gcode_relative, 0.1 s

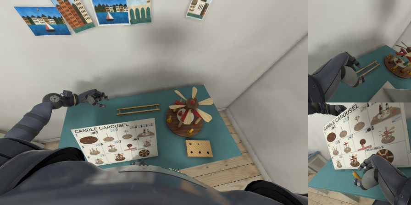R 108 142 65, -23 85 -47, 97 26 0, 16, tips 15 25 124, 15 69 125, 6 43 74, -10 40 66, -21 39 59. L 420 342 262, -2 -70 -71, -100 1 1, 15, tips 15 -26 124, 15 -68 125, 6 -43 74, -10 -40 66, -21 -39 60. Base. Camera 118 11 817, 52 8 -85, 15 -99 0

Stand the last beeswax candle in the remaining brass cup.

T1 G91 G1 X-1.3 Y4.2 Z-1.6 A0.0 B0.0 C0.0 S16.0
T2 G91 G1 X0.0 Y0.0 Z0.0 A0.0 B0.0 C0.0 S15.0
